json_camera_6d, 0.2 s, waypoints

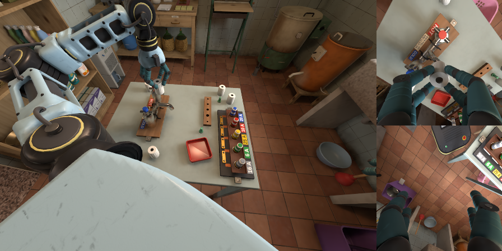R 455 139 253, 0 55 84, -54 -70 46, 112, tips 19 -66 131, 19 66 131, -19 66 131, -19 -66 131. L -125 -177 508, 0 54 84, 80 -50 32, 17, tips 19 17 130, 19 -17 130, -19 -16 130, -19 16 130. Base. Head 35 57. Camera 543, 0 -54 -84
{"right": {"position": [0.455, 0.139, 0.253], "rotation": [-0.840, 0.456, -0.295, -0.543, -0.703, 0.459], "gripper": 0.112, "thumb": [0.019, -0.066, 0.131], "index": [0.019, 0.066, 0.131], "middle": [-0.019, 0.066, 0.131], "ring": [-0.019, -0.066, 0.131]}, "left": {"position": [-0.125, -0.177, 0.508], "rotation": [-0.596, -0.678, 0.430, 0.803, -0.501, 0.323], "gripper": 0.017, "thumb": [0.019, 0.017, 0.130], "index": [0.019, -0.017, 0.130], "middle": [-0.019, -0.016, 0.130], "ring": [-0.019, 0.016, 0.130]}, "base": [0.000, 0.000, 0.000], "head": [0.610, 0.995]}

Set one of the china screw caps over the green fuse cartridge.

{"right": {"position": [0.456, 0.139, 0.253], "rotation": [-0.840, 0.456, -0.295, -0.543, -0.704, 0.458], "gripper": 0.112, "thumb": [0.019, -0.066, 0.131], "index": [0.019, 0.066, 0.131], "middle": [-0.019, 0.066, 0.131], "ring": [-0.019, -0.066, 0.131]}, "left": {"position": [-0.065, -0.143, 0.488], "rotation": [-0.773, -0.530, 0.349, 0.635, -0.649, 0.420], "gripper": 0.003, "thumb": [0.019, 0.008, 0.127], "index": [0.019, -0.004, 0.125], "middle": [-0.019, -0.003, 0.125], "ring": [-0.019, 0.004, 0.125]}, "base": [0.000, 0.000, 0.000], "head": [0.610, 0.995]}
